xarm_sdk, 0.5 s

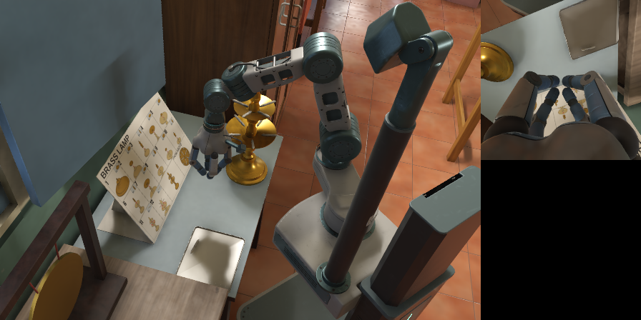R 405 247 209, -6 10 -99, 39 92 6, 15, tips 0 -17 158, 17 0 157, 0 17 157, -17 0 157. Base. Camera -376 748 1217, 55 -43 -72, -56 -83 7
arm.set_servo_cartesian([405.1, 246.8, 209.4, 176.3, -5.5, 157.5])
arm.set_gripper_position(77)
arm.move_thumb(0.0, -16.5, 157.7)
arm.move_index(16.6, 0.0, 157.1)
arm.move_middle(0.0, 17.0, 157.1)
arm.move_ring(-17.3, 0.0, 157.1)
base.move(0.0, 0.0, 0.0)

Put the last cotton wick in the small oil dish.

arm.set_servo_cartesian([350.9, 305.1, 109.9, 185.7, -19.5, 108.4])
arm.move_thumb(0.0, -17.1, 158.0)
arm.move_index(17.1, 0.0, 157.2)
arm.move_middle(0.0, 17.4, 156.8)
arm.move_ring(-17.2, 0.0, 157.2)
